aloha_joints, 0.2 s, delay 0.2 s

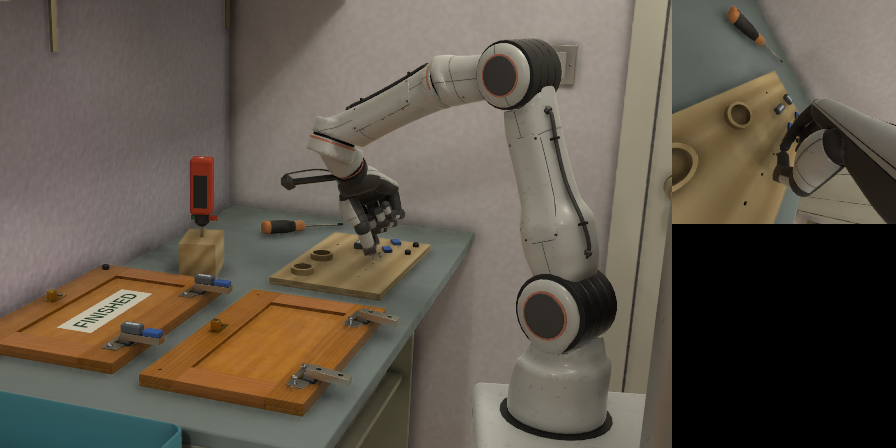R joints 38 13 105 -68 74 51, 374 -439 834, -34 2 -94, -7 -100 0, 0, tips 25 54 155, 27 77 158, 9 63 97, -14 58 87, -30 57 78. Torso joints 317. Camera 274 1383 1391, 10 -96 -26, -99 -11 3
[0.672, 0.224, 1.829, -1.179, 1.298, 0.881, 0.00, 0.025, 0.054, 0.155, 0.027, 0.077, 0.158, 0.009, 0.063, 0.097, -0.014, 0.058, 0.087, -0.030, 0.057, 0.078, 0.317]

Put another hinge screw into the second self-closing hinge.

[0.624, 0.170, 1.867, -1.184, 1.357, 0.884, 0.00, 0.025, 0.057, 0.154, 0.027, 0.074, 0.156, 0.009, 0.063, 0.096, -0.014, 0.058, 0.087, -0.029, 0.057, 0.078, 0.317]
